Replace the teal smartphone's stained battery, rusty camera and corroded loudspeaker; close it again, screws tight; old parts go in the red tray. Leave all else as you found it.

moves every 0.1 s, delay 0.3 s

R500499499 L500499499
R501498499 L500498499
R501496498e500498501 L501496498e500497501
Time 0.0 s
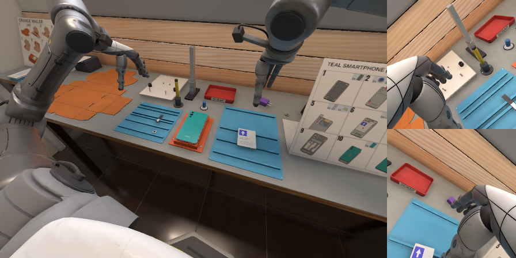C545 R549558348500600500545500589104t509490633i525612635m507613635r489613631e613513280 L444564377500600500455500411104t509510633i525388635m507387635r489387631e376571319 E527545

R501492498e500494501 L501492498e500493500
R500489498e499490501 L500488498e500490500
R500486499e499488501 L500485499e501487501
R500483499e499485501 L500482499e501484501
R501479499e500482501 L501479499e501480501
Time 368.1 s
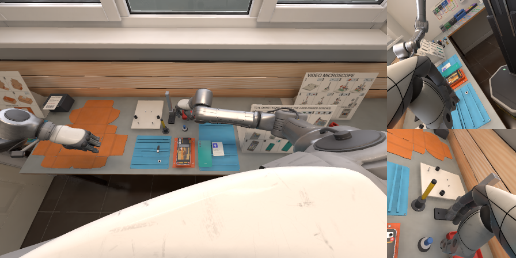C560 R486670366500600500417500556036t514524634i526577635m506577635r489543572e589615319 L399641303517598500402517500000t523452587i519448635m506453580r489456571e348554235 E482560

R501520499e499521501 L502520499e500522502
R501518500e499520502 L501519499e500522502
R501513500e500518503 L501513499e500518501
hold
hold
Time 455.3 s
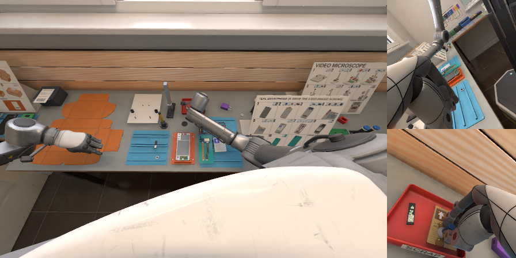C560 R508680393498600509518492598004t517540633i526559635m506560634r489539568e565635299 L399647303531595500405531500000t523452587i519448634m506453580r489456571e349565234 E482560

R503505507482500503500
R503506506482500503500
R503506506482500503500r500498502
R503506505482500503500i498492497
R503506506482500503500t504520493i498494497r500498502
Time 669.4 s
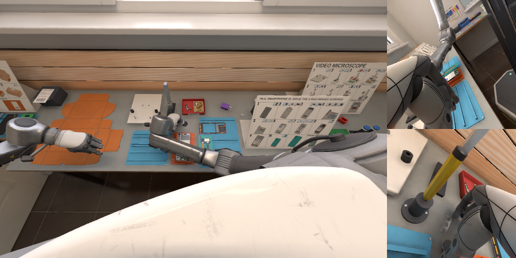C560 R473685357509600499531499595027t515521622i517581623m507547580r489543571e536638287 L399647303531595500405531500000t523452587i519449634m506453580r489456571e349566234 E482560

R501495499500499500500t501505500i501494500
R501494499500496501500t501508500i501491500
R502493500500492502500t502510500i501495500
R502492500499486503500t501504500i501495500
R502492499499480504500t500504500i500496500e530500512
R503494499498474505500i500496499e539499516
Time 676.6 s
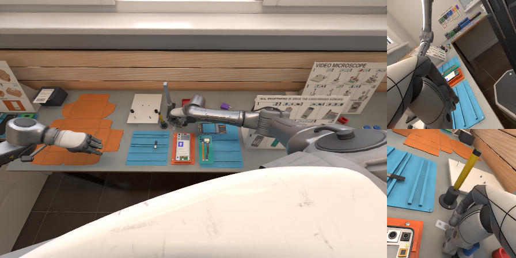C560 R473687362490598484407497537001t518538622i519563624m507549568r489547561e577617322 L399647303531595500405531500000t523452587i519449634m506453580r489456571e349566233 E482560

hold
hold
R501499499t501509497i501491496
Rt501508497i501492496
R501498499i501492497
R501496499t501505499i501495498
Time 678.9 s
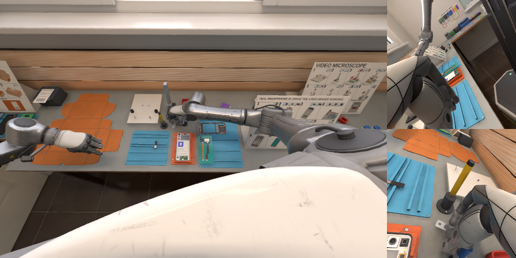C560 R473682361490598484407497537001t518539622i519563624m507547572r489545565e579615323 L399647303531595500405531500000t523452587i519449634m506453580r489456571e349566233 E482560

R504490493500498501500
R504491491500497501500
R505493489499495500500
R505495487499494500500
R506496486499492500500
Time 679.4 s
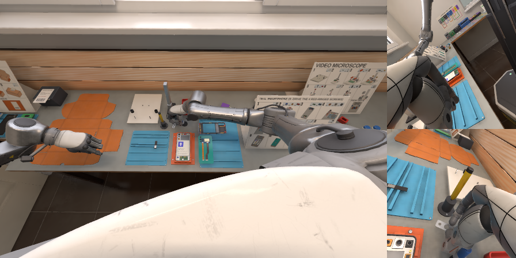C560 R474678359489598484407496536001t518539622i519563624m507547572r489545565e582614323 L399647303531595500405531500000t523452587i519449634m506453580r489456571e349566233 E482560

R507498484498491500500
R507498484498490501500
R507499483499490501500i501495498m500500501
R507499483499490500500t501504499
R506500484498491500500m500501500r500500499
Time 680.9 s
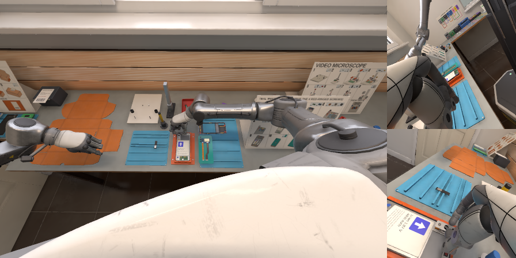C560 R480677342496597477400497503001t518538622i519563624m507547572r489545565e588607327 L399647303531595500405531500000t523452587i519449634m506453580r489456571e349566233 E482560

R500503499496498499500
R500503500496498498500
R500502500
R501501500499499500500
hold
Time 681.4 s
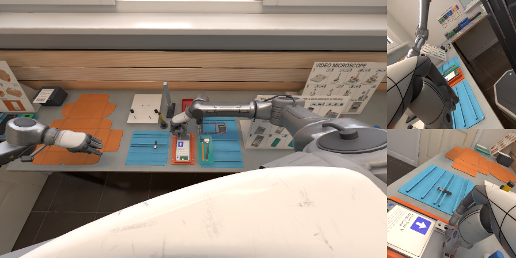C560 R480679341498596472400498500001t518538622i519563624m507547572r489545565e585606328 L399647303531595500405531500000t523452587i519449634m506453580r489456571e349566233 E482560

hold
hold
R501500500499500499500
R501501501499501499500
R501501500499501500500
hold
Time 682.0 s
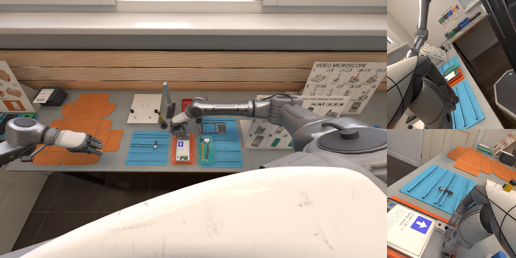C560 R480679341499596471400498499001t518538622i519563624m507547572r489545565e584606329 L399647303531595500405531500000t523452587i519449634m506453580r489456571e349566233 E482560

R501500499499500500500
hold
hold
R501499500
Rt500502499m500500501
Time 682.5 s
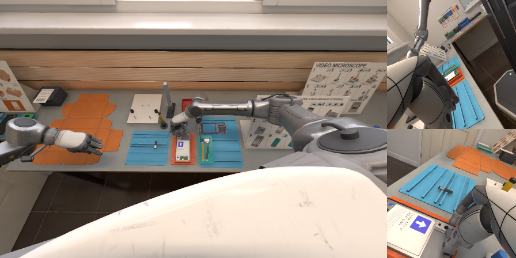C560 R480680342499595469400499500001t518538622i519563624m507547572r489545565e584606329 L399647303531595500405531500000t523452587i519449634m506453580r489456571e349566233 E482560

Rt500501500i500499500
Rt500499500i500501500m500500499
Rm500500499
Rt500498500i500502500
Rt500498500m500500502r500499503
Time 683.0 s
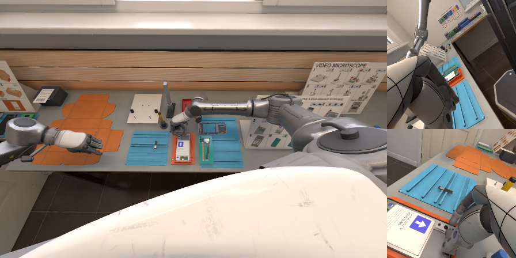C560 R480680342499595469400499500001t518538622i519563624m507547573r489545565e584606329 L399647303531595500405531500000t523452587i519449634m506453580r489456571e349566233 E482560

Rm500501504r500499505
Rm500501504r500499505
Rm500501504
Rr500500502
Rm500500502
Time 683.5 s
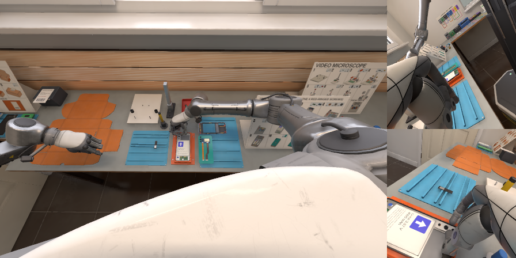C560 R480680342499595469400499500004t517536622i519566624m507548575r489544569e584606329 L399647303531595500405531500000t523452587i519449634m506453580r489456571e349566233 E482560

Rm500500502
hold
Rt500499500i500501500m500499501
Rm500499501
R501499499
R501498499501500500500
R501497498
R501496497503500501500
R502496495505500501500
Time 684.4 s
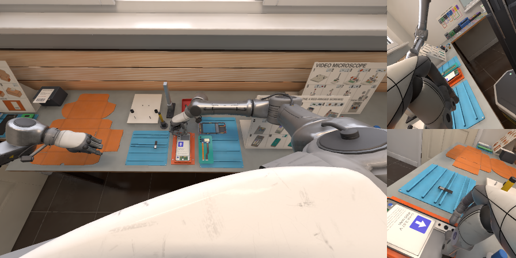C560 R480680342499595469400499500005t517535622i519566624m507547580r489544571e584606329 L399647303531595500405531500000t523452587i519449634m506453580r489456571e349566233 E482560

R502497493507500501500
R501498493508500502500
R500498494507501502500
R500499495505501501500
R500499497
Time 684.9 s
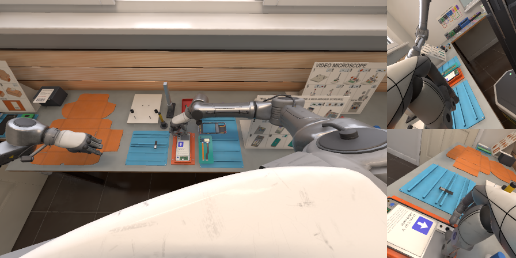C560 R480678340498597477400498500005t517535622i519566624m507547580r489544571e587607327 L399647303531595500405531500000t523452587i519449634m506453580r489456571e349566233 E482560

hold
hold
Rt501504500i500496500
Rt501506498i501493497r500500499
Rt500501500i500498499r500499500
Rt500503499i500497499
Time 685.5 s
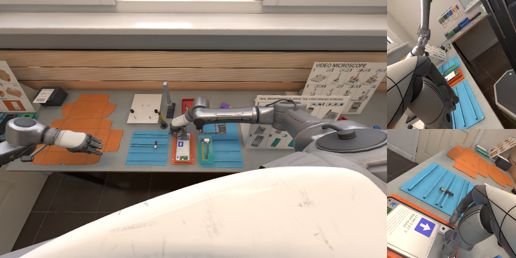C560 R480678339497598483400497501005t517535622i519566624m507547580r489544571e588609325 L399647303531595500405531500000t523452587i519449634m506453580r489456571e349566233 E482560

Rt500500501i500501501r500500501
Ri500500501
hold
R502500499
R502501499
R501502499
R501502500
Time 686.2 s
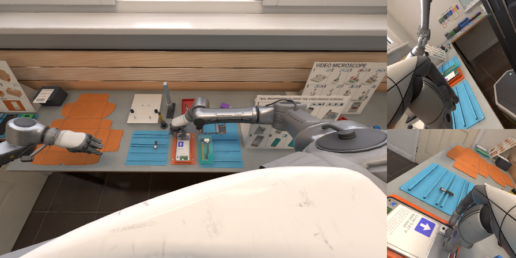C560 R480678339497598483400497501000t518539622i519563624m507547580r489543572e588609325 L399647303531595500405531500000t523452587i519449634m506453580r489456571e349566233 E482560

R501501500
R501500499
hold
hold
hold
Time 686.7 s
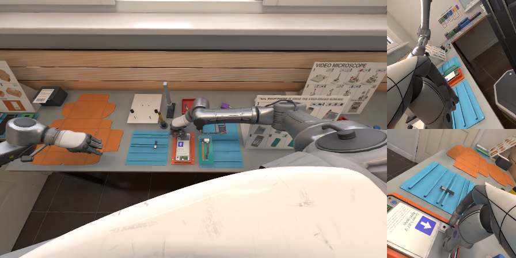C560 R480679339497598483400497501000t518539622i519563624m507547580r489543572e588609325 L399647303531595500405531500000t523452587i519449634m506453580r489456571e349566233 E482560

R501501500
R501504500
R501506499
R501507499
R502507499
R502508499t500500501i499501501
R502508499t500501500i500499500r500500499
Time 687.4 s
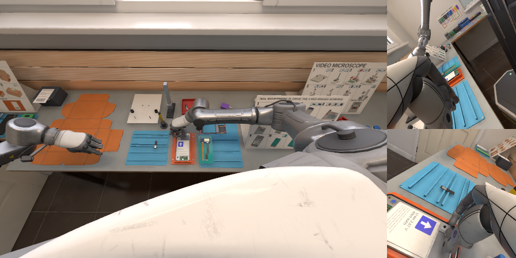C560 R480680339496598483400496501000t518539622i519562623m507547580r489543572e588610325 L399647303531595500405531500000t523452587i519449634m506453580r489456571e349566234 E482560

R502509499t500505499i500495498m500500498r500500497
Rt500509498i501492497m500500496
Rt501513497i502488495r500500497
Rt501515496i502487494m500500497r500500497
Rt501515496m500500497r500500497
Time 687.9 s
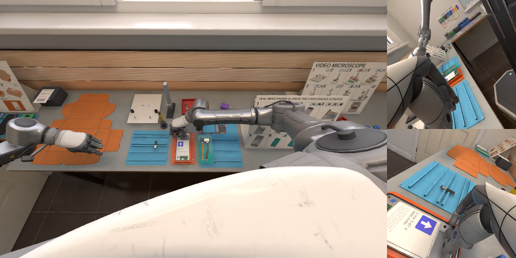C560 R479681340496598483400496501000t518539620i519560622m507547579r489544570e587610325 L399647303531595500405531500000t523452587i519449634m506453580r489456571e349566234 E482560

Rt501514496i502488494m500500497r500500497
R501502500500500500500t500507498i501494497m500500499r500500499
R502505499t500501500i501500500m500500502r500500502
R502506499t500499500i500501500
Rt500499500
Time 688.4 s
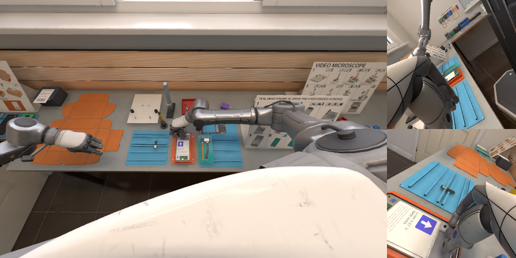C560 R479681340496598483400496501000t518539620i519559622m507547573r489544565e587610325 L399647303531595500405531500000t523452587i519449634m506453580r489456571e349566234 E482560

Ri499501501
R502504499
Rt500499501i500502501
Ri499502502
Rt499499502i499503502
hold
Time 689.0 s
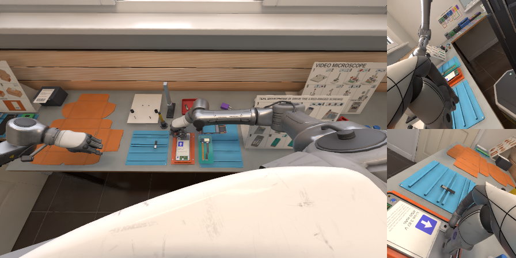C560 R480681339496599483400496501000t518539619i520559621m507547575r489544568e588610324 L399647303531595500405531500000t523452587i519449634m506453580r489456571e349566234 E482560

Rt499498502i499503502
R502503499
R502502499t499497502i499504502
R502500499
R502498499
R502497499t499497502i499503502
R502497500
R501497500t500500501i500499500
Rt500501500i500501500m500500502r500500502
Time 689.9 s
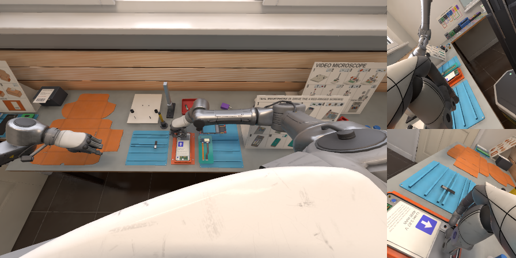C560 R480681339496598483400496501001t518538621i519562622m507547576r489544568e588610324 L399647303531595500405531500000t523452587i519449634m506453580r489456571e349566234 E482560

Ri500502500r500500503
Rt500499500m499500502
Rt500499500m499500502r500500502
R501498499t499496500i499504500m500500502
R501496499t499493500i499507500m500500502
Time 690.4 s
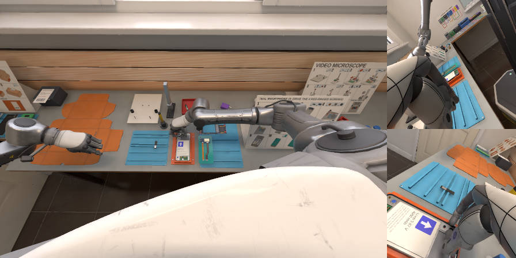C560 R480680339496598483400496501003t517537622i519565623m507547577r489543570e588610324 L399647303531595500405531500000t523452587i519449634m506453580r489456571e349566233 E482560

R504493499t498491500i498510500
R509490498t499493500i499507500
R519489497499499499500
R529490496498499499500
R538492495497500499500
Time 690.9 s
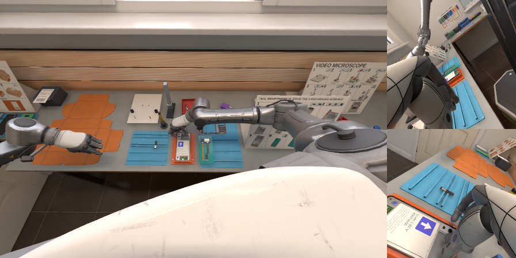C560 R481678339496599483400496501016t516528622i517574623m507547580r489543571e589609324 L399647303531595500405531500000t523452587i519449634m506453580r489456571e349566233 E482560

R547495494497500499500
R551497493497499499500
R551498493497499499500
R545501494497500498500
R537505495497500498500
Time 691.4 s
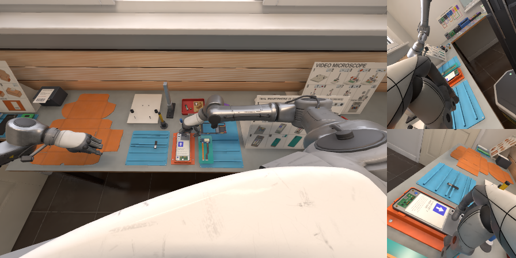C560 R502674336498598480400498500019t516526622i517576623m507547580r489543571e607599321 L399647303531595500405531500000t523452587i519449634m506453580r489456571e349566233 E482560

R526509496
R516512498
R508511499
R503508499
R501505499
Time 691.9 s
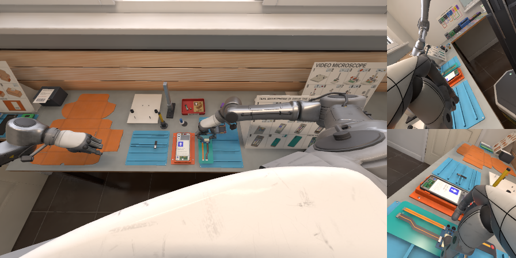C560 R518677334500597476400500500019t516526622i517576623m507547580r489543571e617592317 L399647303531595500405531500000t523452587i519449634m506453580r489456571e349566234 E482560

hold
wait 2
R500501499t500503500i500497500
R500503499i500497499
R501505499t501512497i502489496m500500498r500500498
R501506499499500500500t500501500i500499500m500500501r500500501
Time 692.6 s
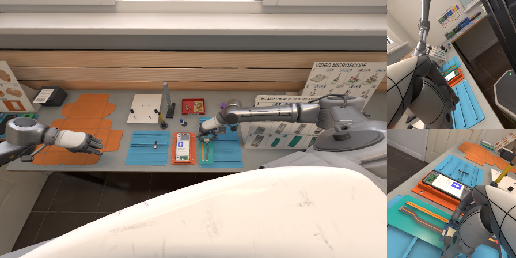C560 R519680334500597476400500500019t516526622i517575623m507547580r489543571e616594317 L399647303531595500405531500000t523452587i519449634m506453580r489456571e349566234 E482560

R500507499t500506499i501494499m500500499r500500499
R500506499t499496501i499504502m500500501r500500501
R500504499
Rt499496501
hold
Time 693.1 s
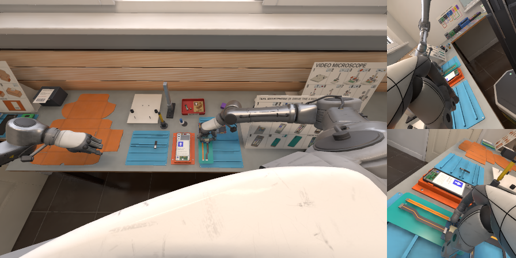C560 R519683334500597475400500499008t517533621i518568622m507547579r489543571e615595316 L399647303531595500405531500000t523452587i519449634m506453580r489456571e349566233 E482560

hold
R501500499
hold
hold
R501500500i500500501
R501501500
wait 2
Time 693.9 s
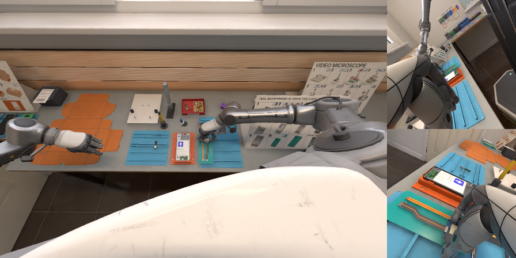C560 R519684334500597475400500499014t516530622i518572623m507547580r489543571e615596316 L399647303531595500405531500000t523452587i519449634m506453580r489456571e349566234 E482560

hold
Rt500501500i500499500
Rt501505500i500496500
Ri500495500
Rt500502500
Rt500502499i500499499
Rt501507498i501494498m500500498r500500498
Rt501511497i502490496m500500496r500500497
Rt501513496i502488495r500500497
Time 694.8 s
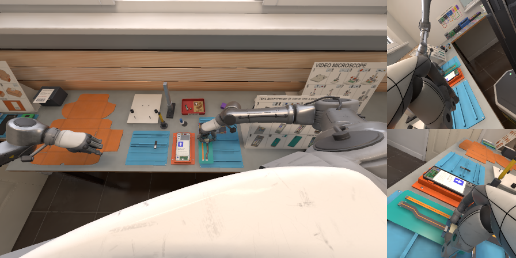C560 R519684334500597475400500499010t517532622i518569623m507547579r489543571e615596316 L399647303531595500405531500000t523452587i519449634m506453580r489456571e349566234 E482560

Rt501513496m500500497r500500497
Rt501513496m500500497r500500497
R500501499t501513496m500500497r500500497
Rt501513496m500500497r500500497
Rt501513496m500500497r500501497
Rt501513496m500500497r500501497
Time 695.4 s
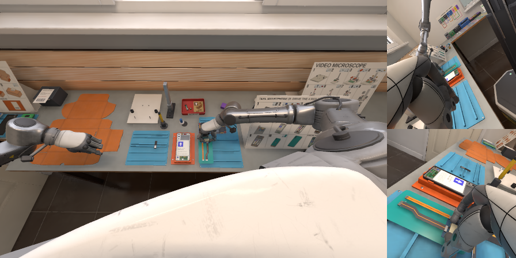C560 R519684334500597475400500499010t517532622i518569623m507547573r489544566e615596316 L399647303531595500405531500000t523452587i519449634m506453580r489456571e349566234 E482560

Rt501513496m500500497
Rt501513496m500501498r500501498
Rt501513496m500501498
Rt501513496m500502499r500501499
Rt501513496r500501499
R501499499t501513496
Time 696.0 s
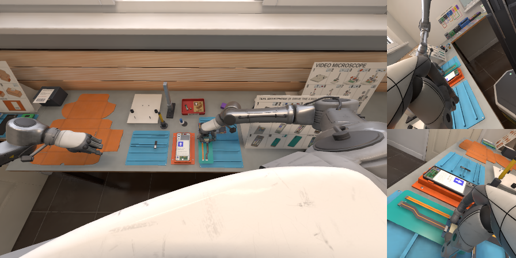C560 R519684334500597475400500499010t517532622i518569623m507548568r489545561e615596317 L399647303531595500405531500000t523452587i519449634m506453580r489456571e349566234 E482560

Rt501513496
Rt501513496
R500498499t501513496
R500496499t501513496
R501493499t501513496
R501492499t501513496
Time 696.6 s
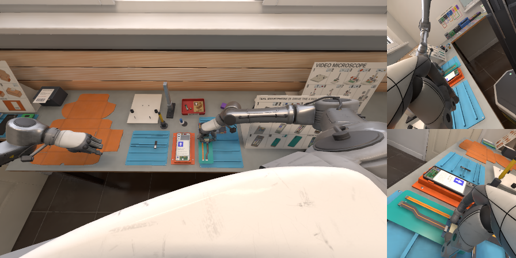C560 R519684334500597475400500499011t517532623i518569624m507549568r489546560e615596316 L399647303531595500405531500000t523452587i519449634m506453580r489456571e349566233 E482560

R500492499t501513496
R500492499t501513496
R500494500t501513496
R501496500t501513496
Rt501513495
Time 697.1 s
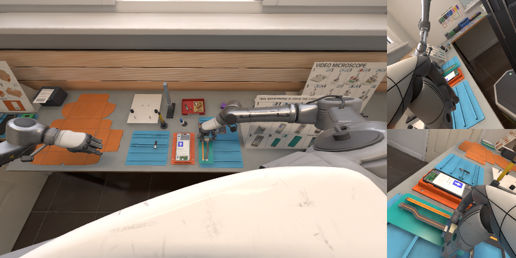C560 R519681334500597475400500500011t517532623i518569624m507549568r489546560e616594317 L399647303531595500405531500000t523452587i519449634m506453580r489456571e349566234 E482560

Rt501513495
R500499499t501513495
Rt501513496
Rt501513496
Rt501513496
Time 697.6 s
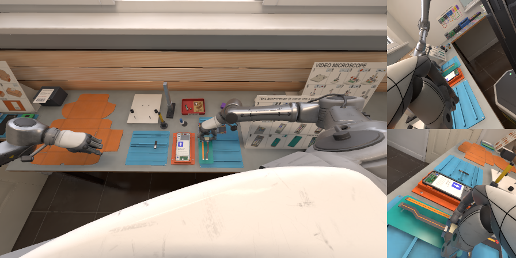C560 R519679334500597475400500499011t517532623i518569624m507549568r489546560e616593317 L399647303531595500405531500000t523452587i519449634m506453580r489456571e349566233 E482560

R501499499t501513496
R501497499t501513496
R500495499t501513496
R497493499t501513496
R493491500t501513495
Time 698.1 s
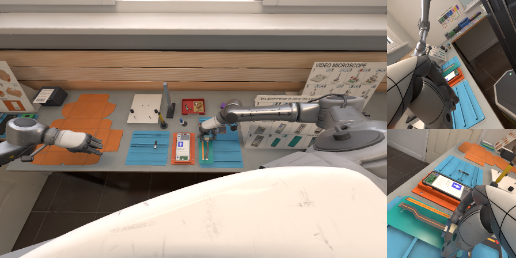C560 R519679334500597475400500499011t517532623i518569624m507549568r489546560e616593317 L399647303531595500405531500000t523452587i519449634m506453580r489456571e349566233 E482560

R488490501t501513495
R483490502t501513495
R476491502499500501500t501513496
R471492503t501513496
R467494504499500501500t501513496
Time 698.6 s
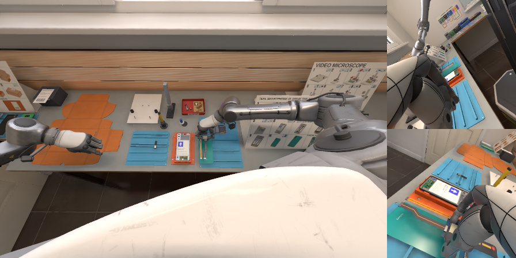C560 R514675335500597475400500500011t517532623i518569624m507549568r489546560e614593319 L399647303531595500405531500000t523452587i519449634m506453580r489456571e349566234 E482560

R466497503t501513496
R468500502500500501500t501513496
R474503502500500501500t501513496
R480504502t501513495
R486505501500501501500t501513495
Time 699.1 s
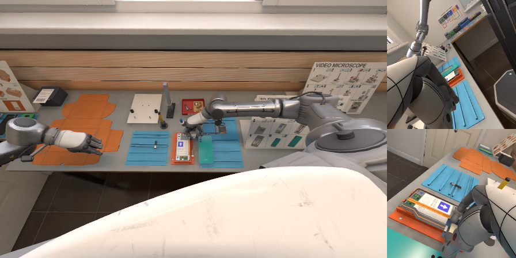C560 R498673336499596473400499499011t517532623i518569624m507549568r489546560e602599324 L399647303531595500405531500000t523452587i519449634m506453580r489456571e349566233 E482560

R492506500t501513495
R497506499t501513496
R500504499t501513496
R501502499t501513496
Rt501513496
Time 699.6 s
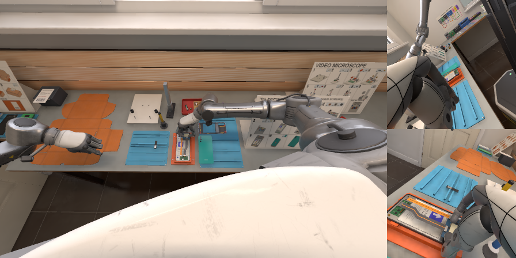C560 R490676337498596473400498500011t517532623i518569624m507549568r489546560e596603325 L399647303531595500405531500000t523452587i519449634m506453580r489456571e349566233 E482560

Rt501513496
Rt501513495
Rt501513495
Rt501513495
R501501500t501513496
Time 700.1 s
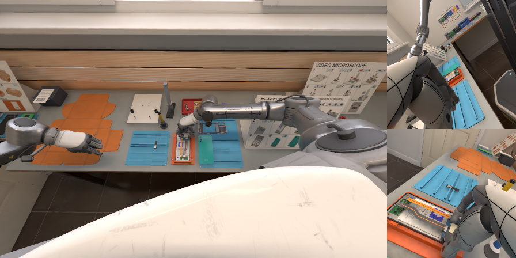C560 R490677337498596473400498500011t517532623i518569624m507549568r489546560e596604325 L399647303531595500405531500000t523452587i519449634m506453580r489456571e349566233 E482560

R501502500499499500500t501513496
R501503499t501513496
R501504499499500500500t501513496
R501504500499500500500t501513495
R501503500t501513495
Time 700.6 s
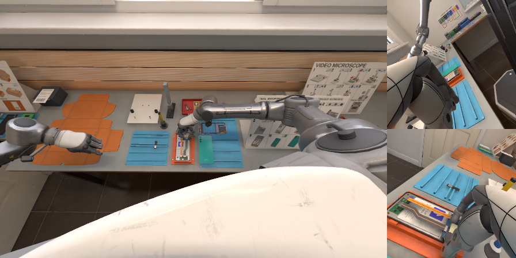C560 R490677337498596472400498499011t517532623i518569624m507549568r489546560e595604325 L399647303531595500405531500000t523452587i519449634m506453580r489456571e349566233 E482560

R501502500t501513495
Rt501513496
R501500499t501513496
Rt501513496
Rt501513495
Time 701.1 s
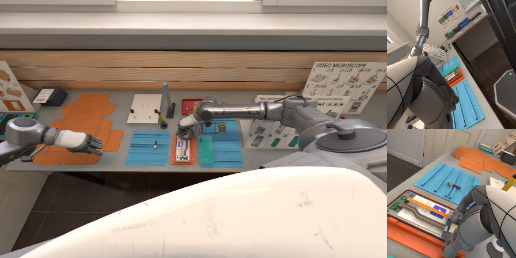C560 R490680337498596471400498499011t517532623i518569624m507549568r489546560e594604325 L399647303531595500405531500000t523452587i519449634m506453580r489456571e349566233 E482560

Rt501513495
Rt501513495
R500500500t501513496
R500500500499500501500t500513496
R501501499t500513496
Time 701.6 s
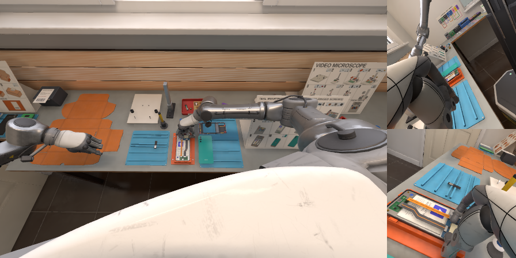C560 R490680337498596471400498499011t517532623i518569624m507549568r489546560e594604325 L399647303531595500405531500000t523452587i519449634m506453580r489456571e349566233 E482560

Rt501513496
Rt500513496
Rt500513496
Rt500513496
Rt500513496
Rt500507498i501493498
Rt500501500i500499500
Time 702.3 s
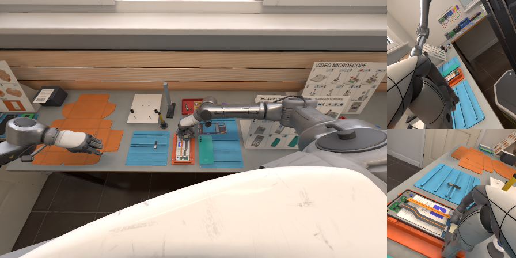C560 R490680337498595470400497499011t517532623i518569624m507549568r489546560e594605326 L399647303531595500405531500000t523452587i519449634m506453580r489456571e349566233 E482560

Rt500499500i500501500
hold
Rt500498500i500502500
Rt500497500i500502500
Rt499496501
Rt499495501
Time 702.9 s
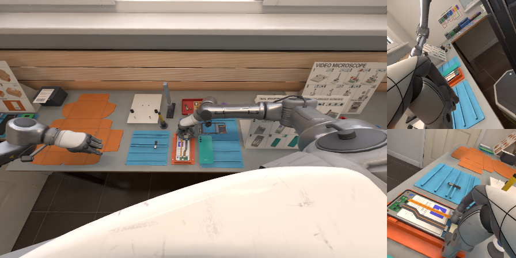C560 R490680337498595470400497499011t517532622i518570624m507549568r489546560e594605325 L399647303531595500405531500000t523452587i519449634m506453580r489456571e349566233 E482560

hold
Rt499496501
Rt499496501
hold
Rt499496501
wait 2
Rt499496501
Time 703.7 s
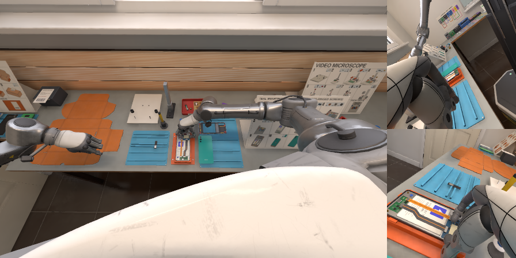C560 R490680337498595470400497499015t516529622i518572624m507549568r489546560e594605326 L399647303531595500405531500000t523452587i519449634m506453580r489456571e349566234 E482560

R501499500
R501497500
R502492499500501500500
R505486498500503500500t500499501
R511483498501507500500t501502500m500499505r500498504 L503499500
R519483496501514499500t501504499m500499506r500499506 L508500502
R529484494501521499500m500500506r500499507 L516502505
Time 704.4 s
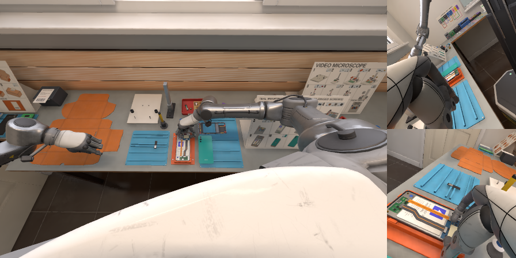C560 R490679337498595470400498500019t515525623i518572624m507549568r489546560e595604326 L399647303531595500405531500000t523452587i519449634m506453580r489456571e349566233 E482560

R538486492501528499500m500500506r500499506 L527505510
R543489491501531499500m500499505r500499505 L537508515
R541492491501530499500m500499505 L546510519
R534494493501525499500 L551511522
R523496495501518499500 L552512522
